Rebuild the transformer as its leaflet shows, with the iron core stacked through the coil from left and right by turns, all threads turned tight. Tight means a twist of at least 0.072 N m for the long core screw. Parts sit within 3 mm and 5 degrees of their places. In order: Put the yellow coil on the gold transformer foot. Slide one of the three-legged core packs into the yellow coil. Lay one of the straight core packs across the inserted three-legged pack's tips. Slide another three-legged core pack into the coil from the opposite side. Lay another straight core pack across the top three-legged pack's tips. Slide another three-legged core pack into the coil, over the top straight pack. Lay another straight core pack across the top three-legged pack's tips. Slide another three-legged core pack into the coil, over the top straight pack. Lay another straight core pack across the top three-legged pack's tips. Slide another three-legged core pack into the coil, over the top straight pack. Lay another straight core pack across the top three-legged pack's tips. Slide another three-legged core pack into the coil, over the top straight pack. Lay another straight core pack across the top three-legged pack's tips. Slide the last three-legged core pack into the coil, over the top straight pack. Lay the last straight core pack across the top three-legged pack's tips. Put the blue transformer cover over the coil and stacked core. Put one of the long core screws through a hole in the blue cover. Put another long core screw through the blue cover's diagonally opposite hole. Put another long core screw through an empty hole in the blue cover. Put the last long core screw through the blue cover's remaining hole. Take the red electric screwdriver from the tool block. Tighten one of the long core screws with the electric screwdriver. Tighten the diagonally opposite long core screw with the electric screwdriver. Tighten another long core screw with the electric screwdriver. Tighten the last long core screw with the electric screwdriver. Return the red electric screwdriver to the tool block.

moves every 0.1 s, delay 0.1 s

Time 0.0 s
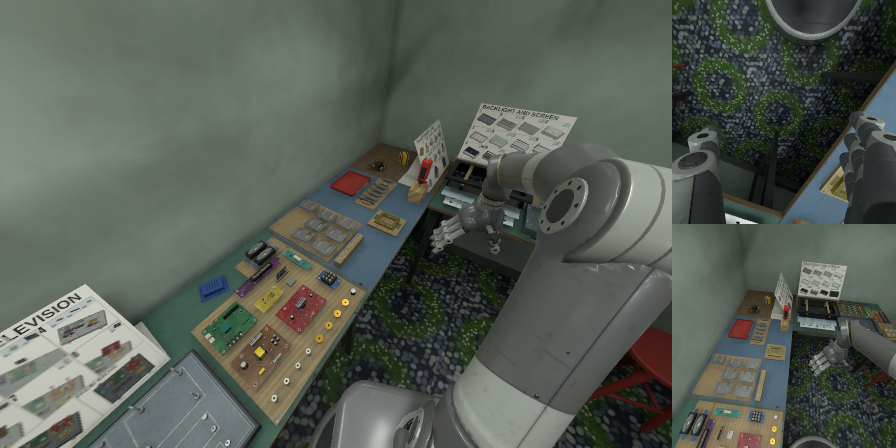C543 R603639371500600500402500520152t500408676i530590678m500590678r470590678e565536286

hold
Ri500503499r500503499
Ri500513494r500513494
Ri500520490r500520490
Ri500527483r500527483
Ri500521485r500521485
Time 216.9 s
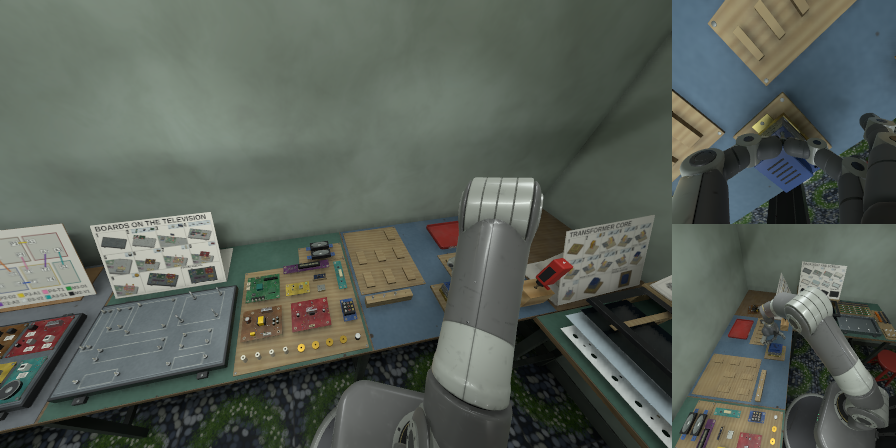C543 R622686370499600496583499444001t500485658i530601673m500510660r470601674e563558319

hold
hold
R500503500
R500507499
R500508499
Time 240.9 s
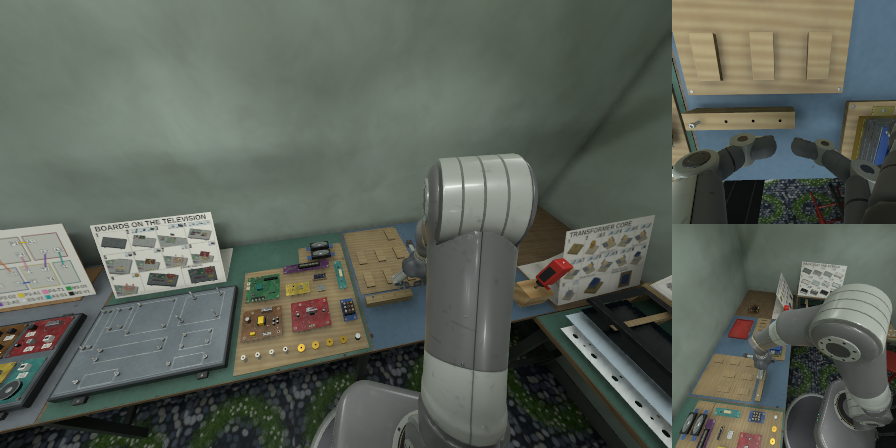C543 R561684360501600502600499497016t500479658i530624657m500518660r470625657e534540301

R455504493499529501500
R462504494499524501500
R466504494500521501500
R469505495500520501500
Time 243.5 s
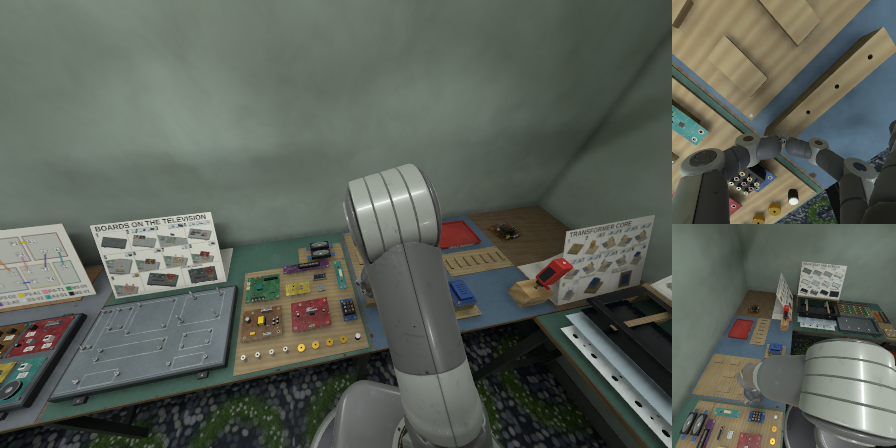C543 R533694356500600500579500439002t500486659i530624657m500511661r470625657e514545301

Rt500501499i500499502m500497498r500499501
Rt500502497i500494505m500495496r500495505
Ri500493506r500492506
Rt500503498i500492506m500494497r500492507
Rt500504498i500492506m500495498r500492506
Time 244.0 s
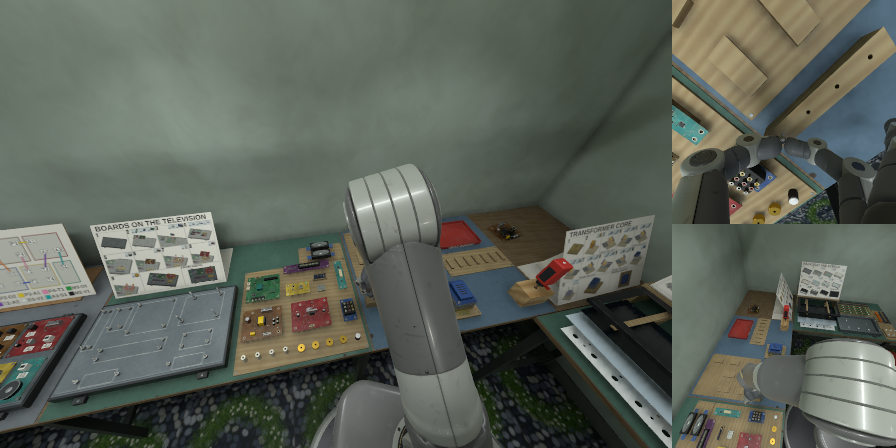C543 R533694356500600500579500439001t500485658i530619662m500510660r470618662e514545301

Ri500492506r500492506
Ri500492505r500493505
Ri500492505r500494504
R500498500i500492505
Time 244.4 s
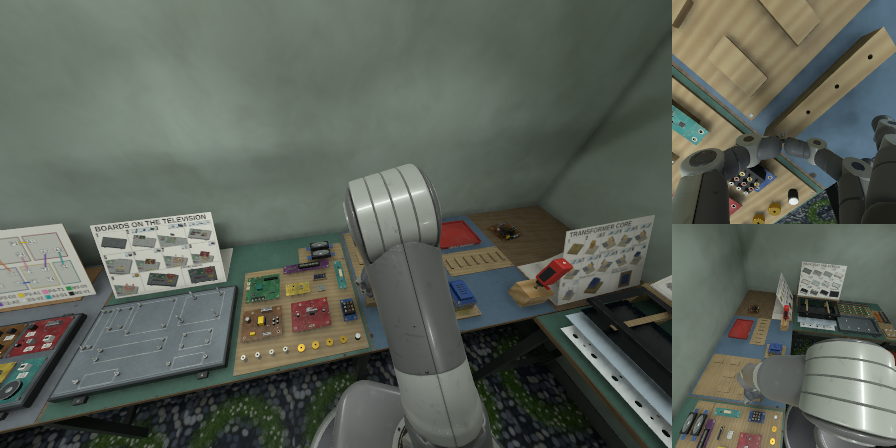C543 R533694356500600500579500439001t500485658i530609669m500510660r470610669e514545301

R500494500i500493504
R500489500i500495503r500498501
R500485500
R500483500r500498501
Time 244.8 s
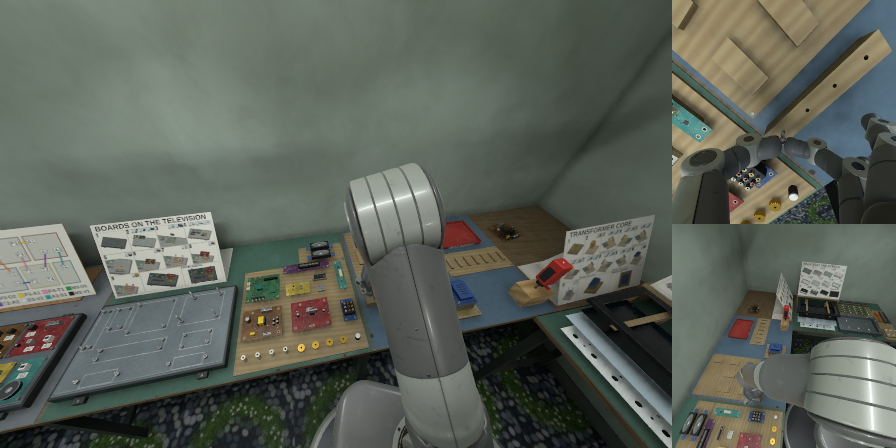C543 R533691356500600500580500439001t500485658i530601673m500510660r470606671e515543298

R500482500r500497501
R503484499500501500500
R509487499500504500500r500497501
R517489499500507500500r500497501
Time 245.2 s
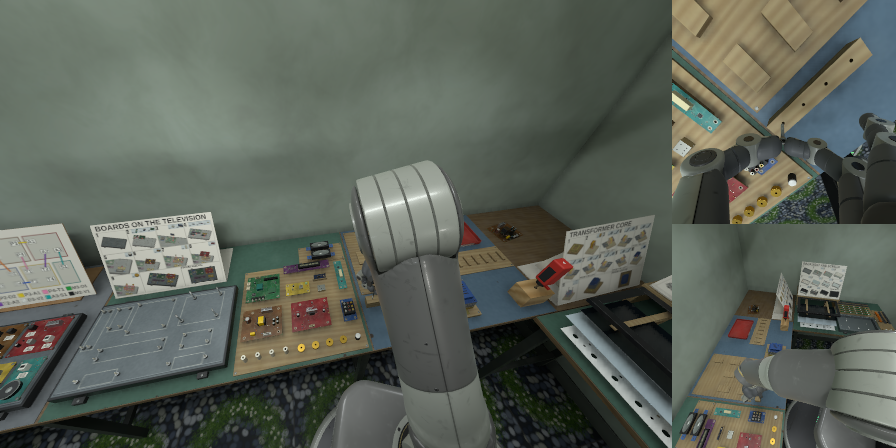C543 R534683356500600500578500438001t500485658i530600674m500510660r470602672e516539293

R525490499500510500500
R530492498500512500500
R532493498499513500500
R536493499499515500500
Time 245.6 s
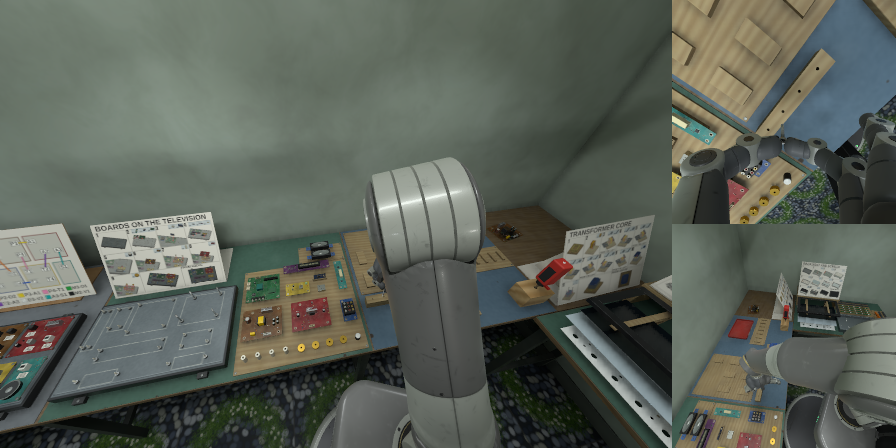C543 R545679355500600500567500426001t500485658i530600674m500510660r470600673e520538292

R542492498500517500500
R549491497500520500500
R555490497500522500500
R558490497500523499500
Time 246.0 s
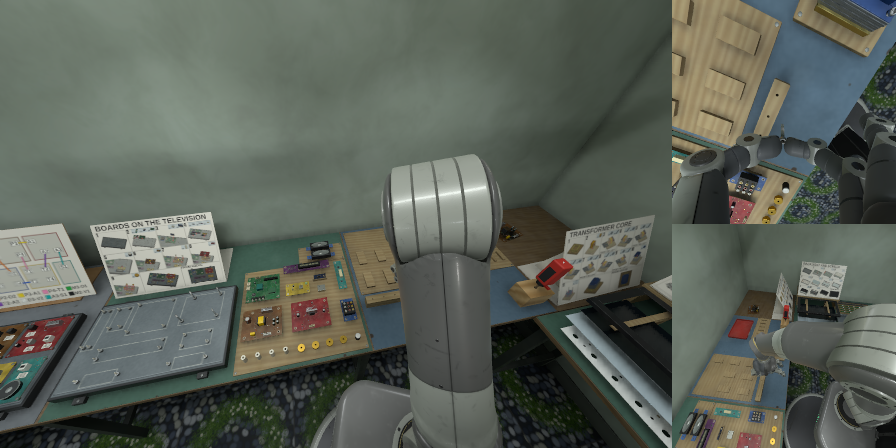C543 R565675354499600500543500410001t500485658i530600674m500510660r470600673e526538296

R559489497500524499500
R559489496500524499500
R559489496500524500500
R558490497500524500500
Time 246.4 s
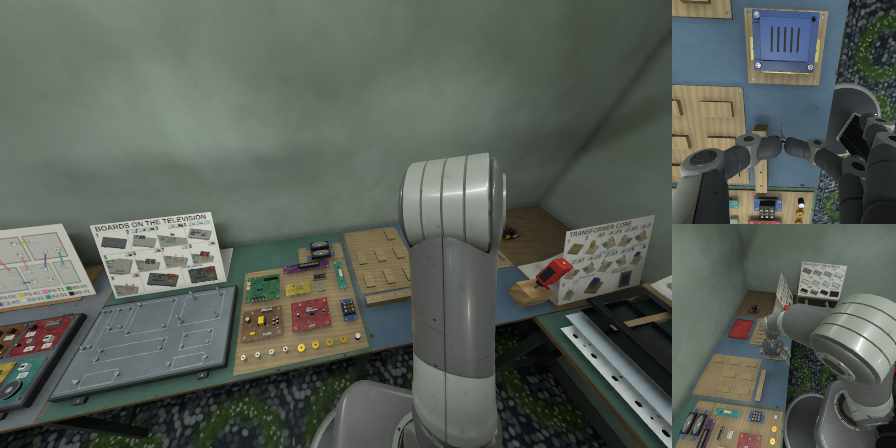C543 R592671352500600500508500400001t500485658i530600674m500510660r470600673e533542303

R558490497500523499500
R553490497500521499500
R544492497500518499500
R533494498501513499500
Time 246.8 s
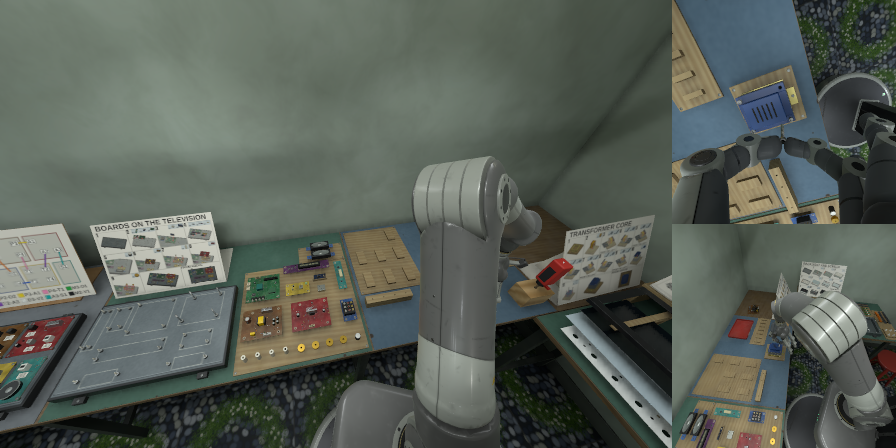C543 R616666351500600500473500404001t500485658i530600674m500510660r470600673e542548311

R521496499501508499500
R511498499500505500500
hold
hold
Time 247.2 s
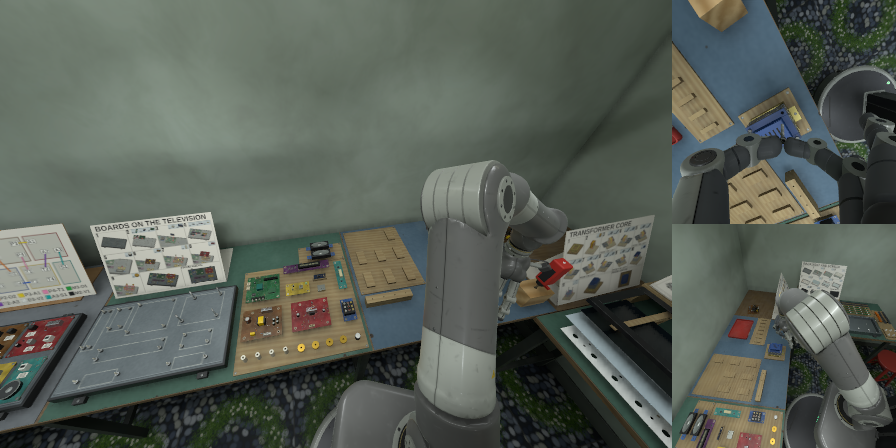C543 R625665350500600500462500408001t500485658i530600674m500510660r470600673e545550314

hold
hold
R501508501
R501516501499500501500
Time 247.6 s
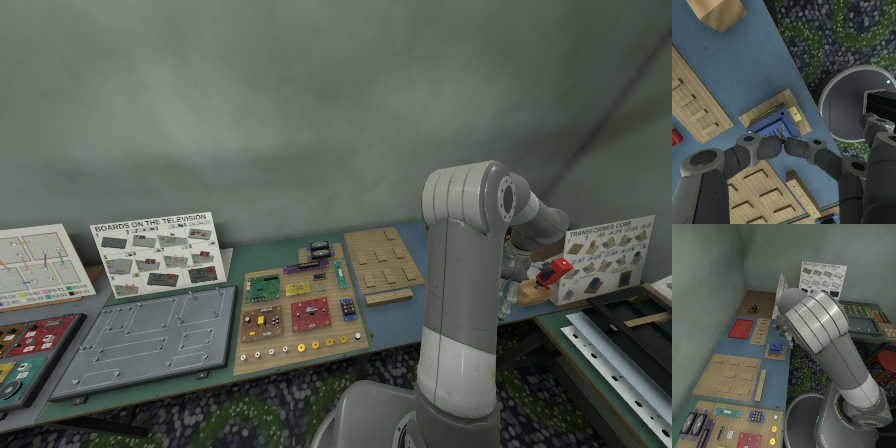C543 R625665350500600500462500408001t500485658i530600674m500510660r470600673e545550314

R500522501
R501525501499500501500
R500522500
R500516500
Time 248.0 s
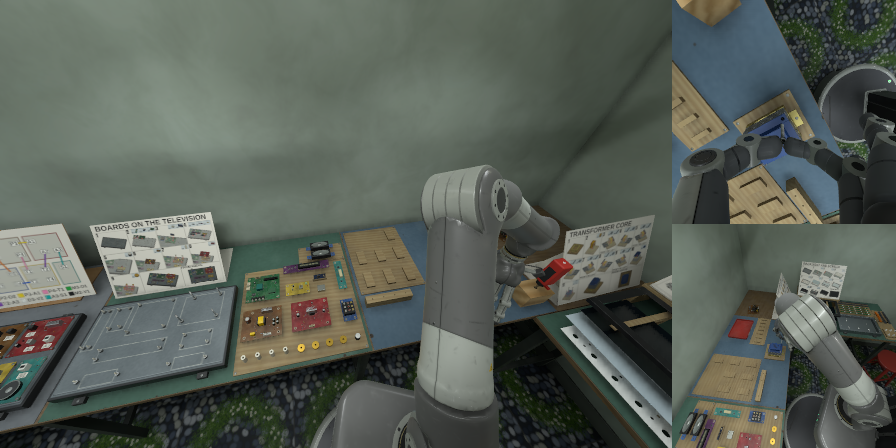C543 R625675350498600498462498408001t500485658i530600674m500510660r470600673e548556320

R500511499
R500508500
hold
R500501500
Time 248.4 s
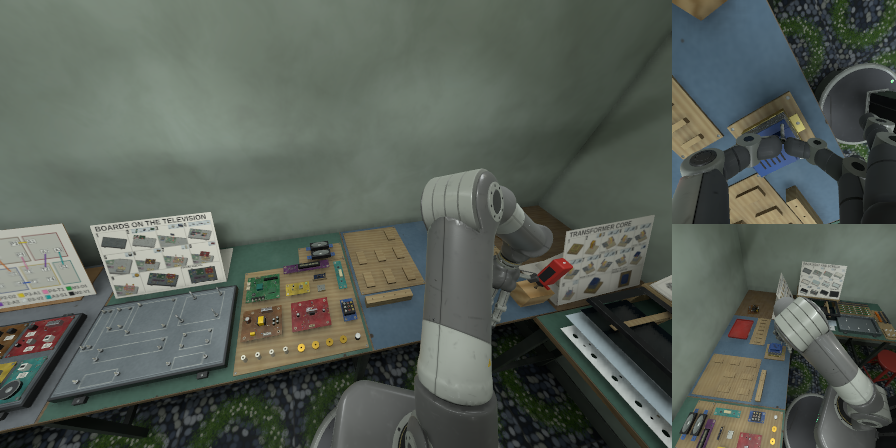C543 R625680350498600498462498408001t500485658i530600674m500510660r470600673e549557321

hold
hold
R500503500
R500506500
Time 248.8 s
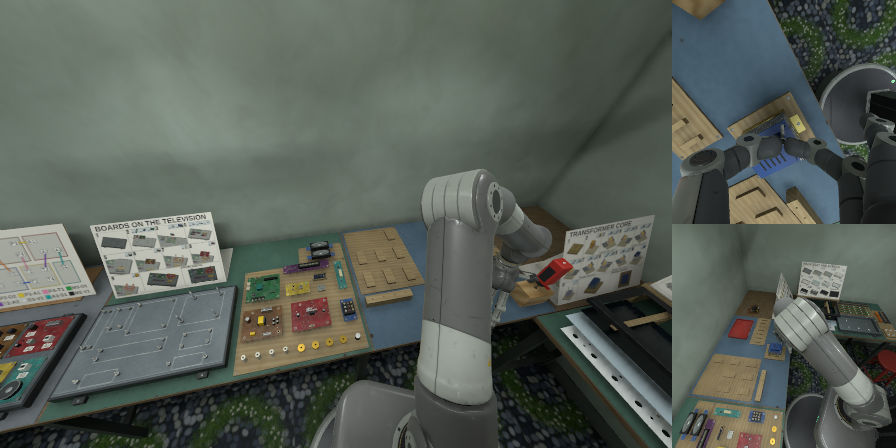C543 R625680351498600499462498408001t500485658i530600674m500510660r470600673e549558321

R500506500
R500504500
hold
R500501500
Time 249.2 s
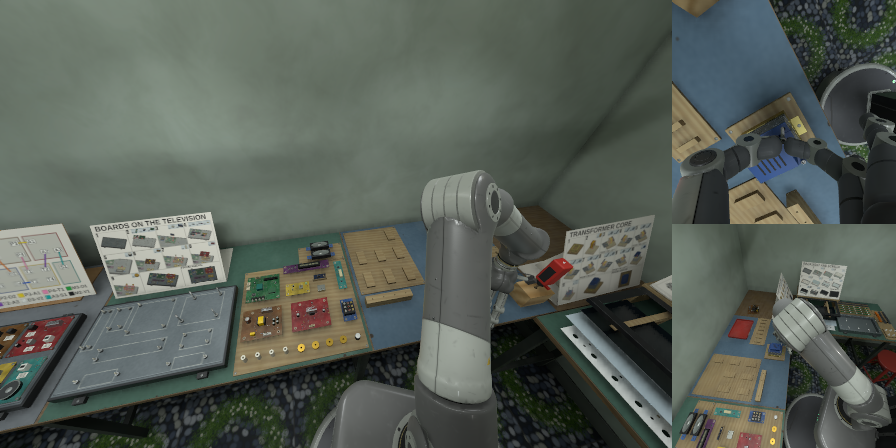C543 R625683350498600498462498408001t500485658i530600674m500510660r470600673e549559322

hold
hold
R500503499
R499506499
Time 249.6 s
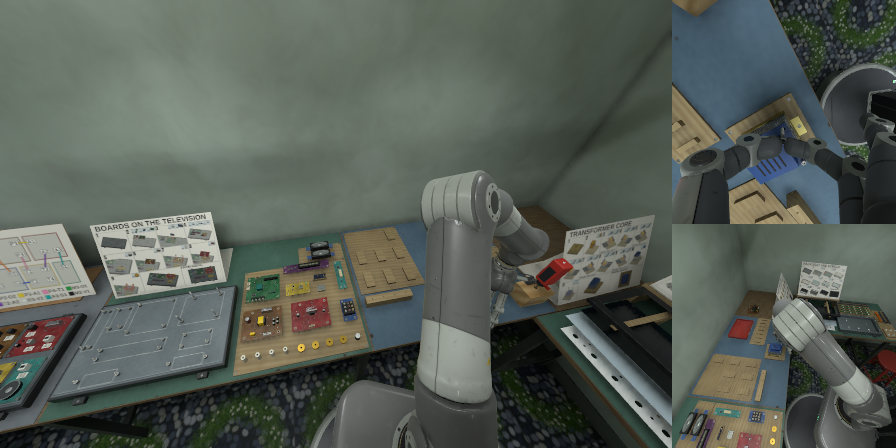C543 R625683351498600499462498408001t500485658i530600674m500510660r470600673e549559322

R500508500
R500507500
hold
hold
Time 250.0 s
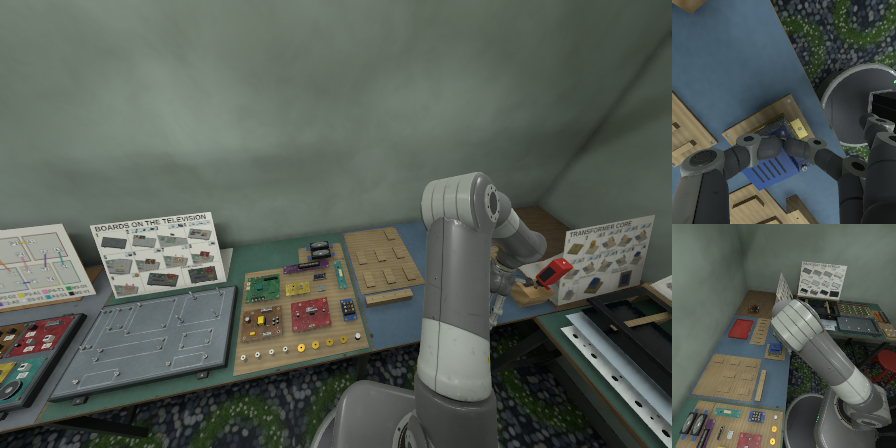C543 R625686350498600498462498408001t500485658i530600674m500510660r470600673e550560323

R500500500
hold
hold
R500503500
R500507500
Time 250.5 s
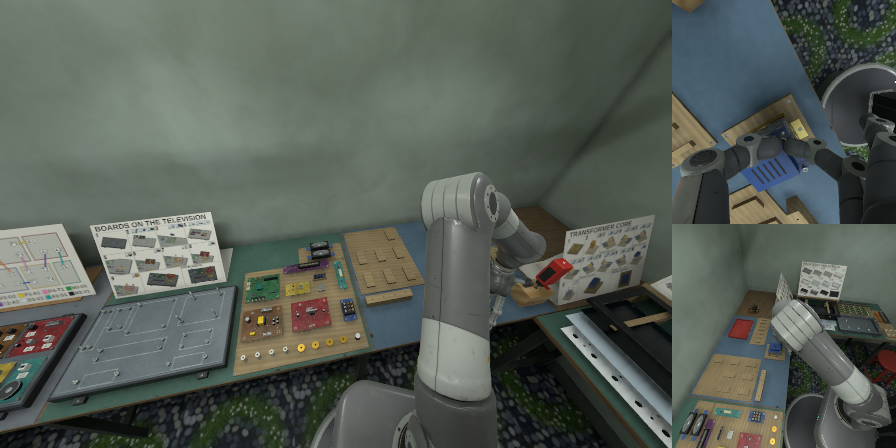C543 R625687350498600498462498408001t500485658i530600674m500510660r470600673e550560324

R500508500
R500506500
R499504500
Rt500503499r500501500
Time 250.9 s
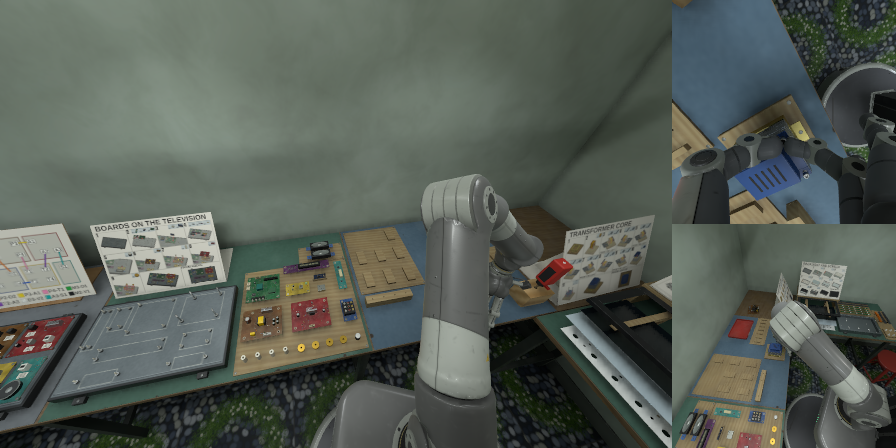C543 R625689351498600499462498408001t500486658i530600674m500510660r470600673e551562325

Ri500501499
Rt500503498m500494497
R500501500t500502499i500500499m500496498
Rt500501499i500500501m500498499
Rt500499500i500500501m500501500
R500500500t500498500m500502500
R500499500t500496500m500504500
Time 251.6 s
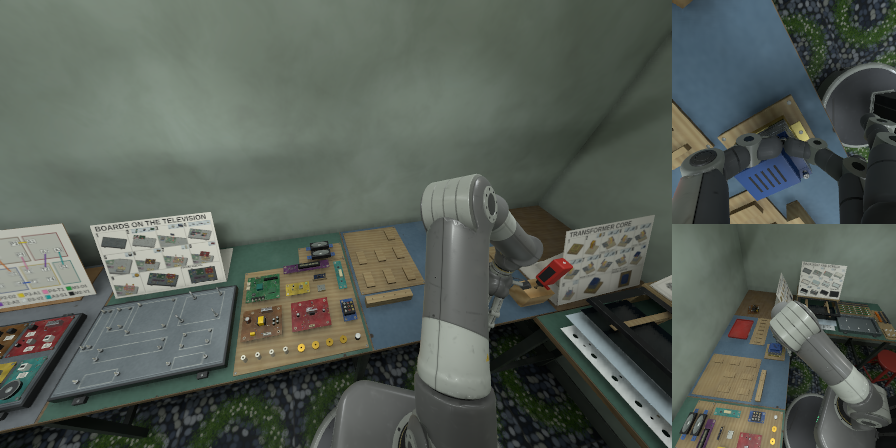C543 R625689350498600499462498408002t500485658i530601674m500511660r470601673e551562324

R500493500t500495500i500501499m500506500r500501499
R500485500t500495500i500512492m500506500r500512493
R500476500i500515490r500518489
R500472500i500516489r500518488
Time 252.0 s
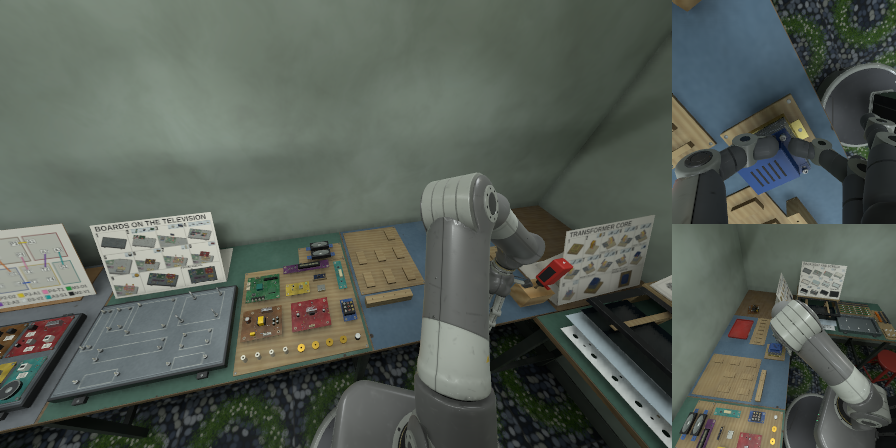C543 R625686350498600499462498408012t500481658i530604672m500516660r470604672e550560323

R500477500i500512491m500501500r500511491
R500486500i500509493r500506494
R500494500r500504496
hold
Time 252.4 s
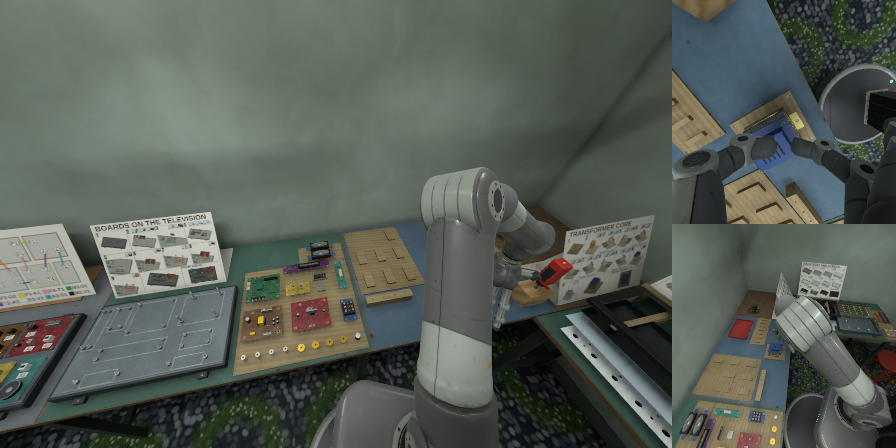C543 R624676350498600499462498408015t500479658i530623659m500518660r470622659e548555319

Ri500501499
hold
R500500500m500501500
Rt500492508m500509507
Rt500473518m500531518
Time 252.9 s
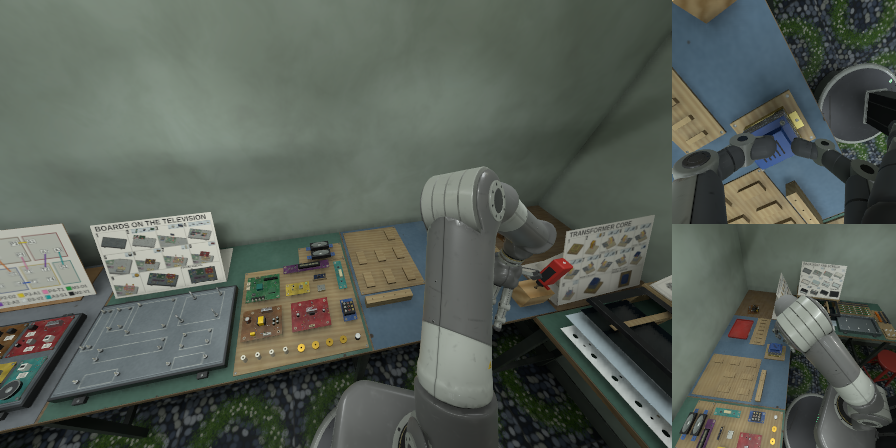C543 R624676350498600498462498408020t500478660i530624657m500521662r470624657e548555319

Rt500447520m500548519
Rt500441511m500554510
Rm500537501
Rt500478497m500523497
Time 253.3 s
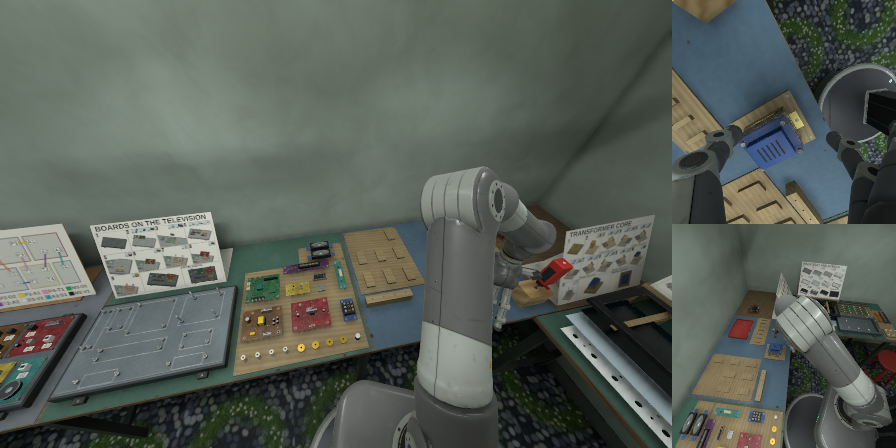C543 R624676350498600498462498408138t500418680i530624657m500580681r470624657e548555319

Rt500489496
hold
R501499500500499500500t500500498m500497499
R504493501500496500500t500510499m500489499
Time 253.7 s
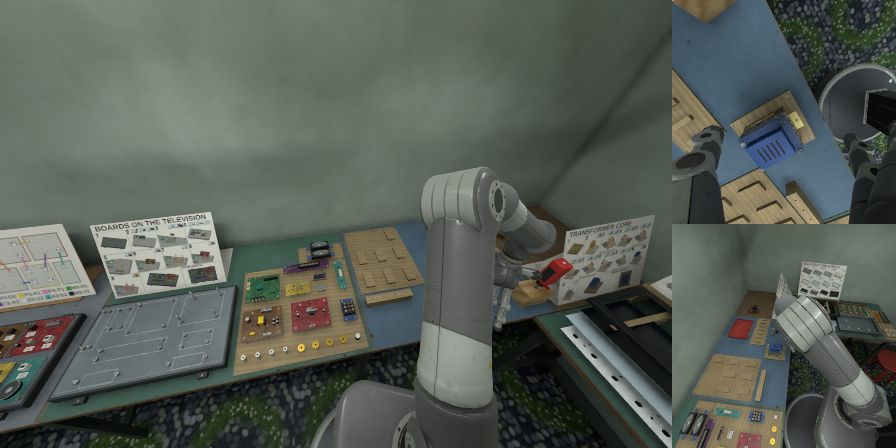C543 R625676350498600498462498407152t500410676i530624657m500588679r470624657e548555319

R509487502500491500500t500511499m500489499
R517483503500484500500t500510499m500489499
R523481504500478500500t500508500m500488500
R527481505500475500500t500507500m500487500
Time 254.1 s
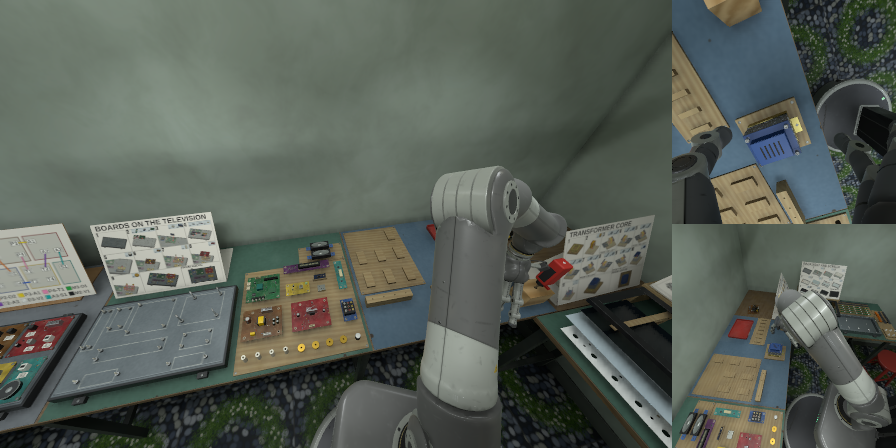C543 R632668352499600498485498401126t500423676i530624657m500572678r470624657e553553316

R528481505500473500500t500506500m500487500
R533479506500469500500t500507500m500488500
R539475507501463500500t500507499m500487500
R544473508501459500500t500508499m500487500
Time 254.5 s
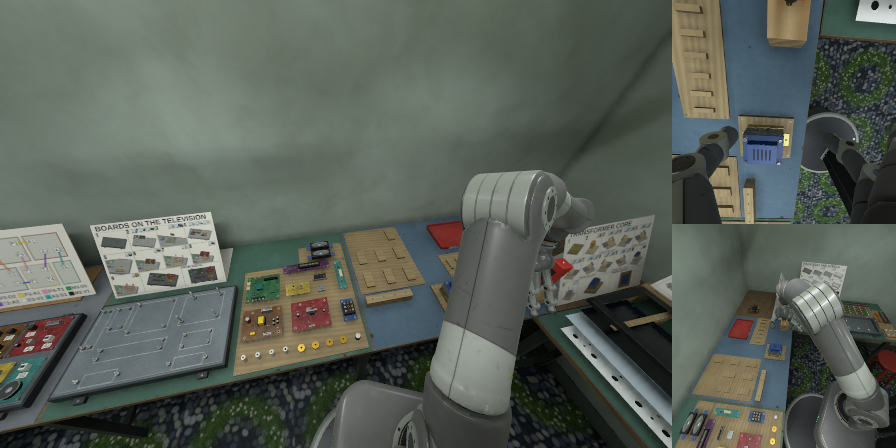C543 R647659354500600498534498406102t500431676i530624657m500556678r470624657e565553313

R547471508501456500500t500509500m500488500
R546471508501456500500t500510500m500490500
R545472508501458500500t500510500m500495500
R541475507501461500500t500510500m500496500
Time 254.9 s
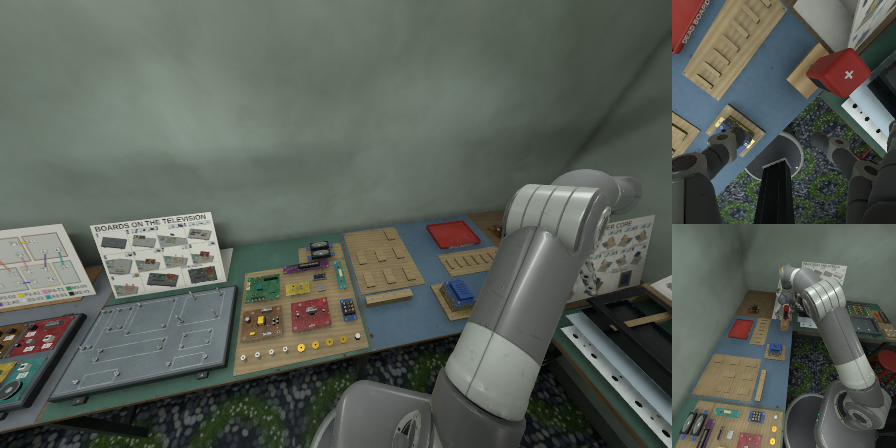C543 R667646358501600499586499449079t500441676i530624657m500544678r470624657e583559310

R538478507501464500500t500510500
R536482507501465500500t500512500
R534492506501468500500t500501500m500496500r500500501
R530504505500472501500t500503500i500494505m500492499r500496504
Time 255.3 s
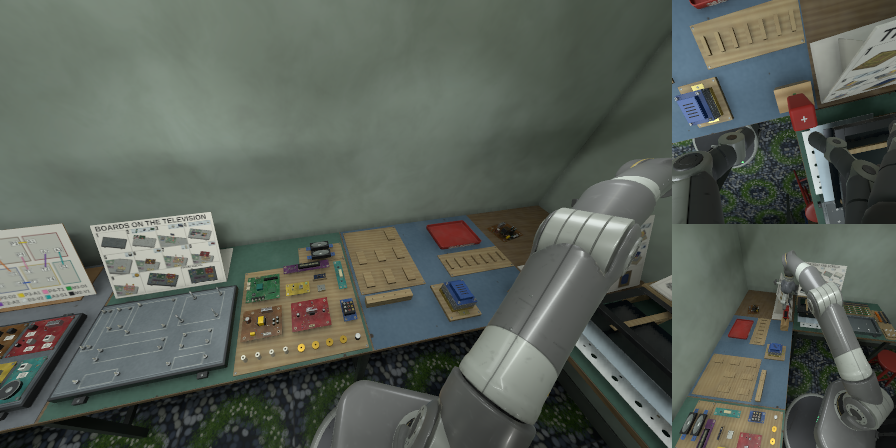C543 R684638361501600500600499500066t500452676i530624657m500541678r470625657e600571307

R518511504500483501500t500501500i500501500m500500501r500501500
R507513503501493500500t500505500i500499500m500498500r500499501
R500507501i500503497m500504500r500502498
Rm500503500
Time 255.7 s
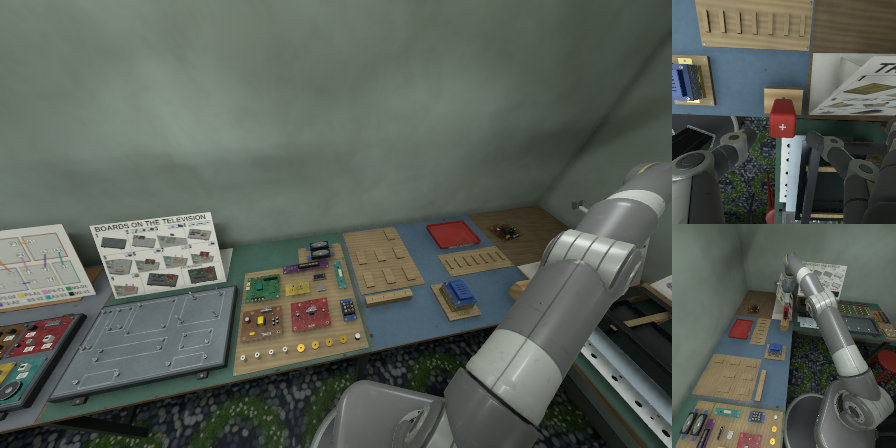C543 R689642361500600500599500517061t500454676i530623658m500538678r470622659e607579307

Rt500502500
R500500501r500503497
hold
hold
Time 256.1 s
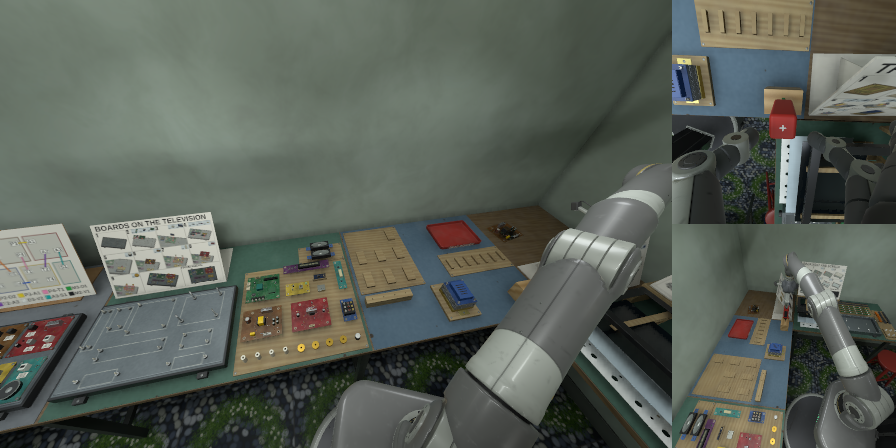C543 R689642362500600500599500517062t500456676i530624657m500541678r470622659e606579307

R500508501500499500500r500504496
R499517501
R499526501500499500500
R500532501
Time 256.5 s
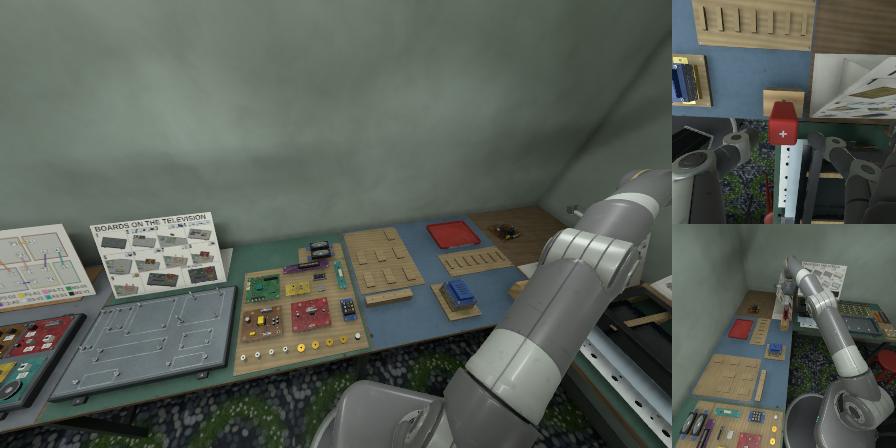C543 R688649362500600500598500518062t500456676i530624657m500541678r470622659e606579308

R500535500
R500534500
R500525501
R500515501
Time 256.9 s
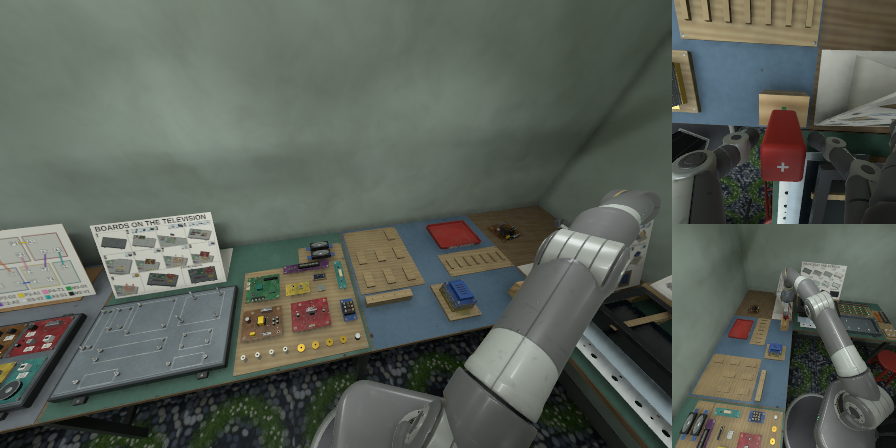C543 R689663362500600500598500518062t500456676i530624657m500541678r470622659e606582309

R500507500
hold
hold
hold
hold
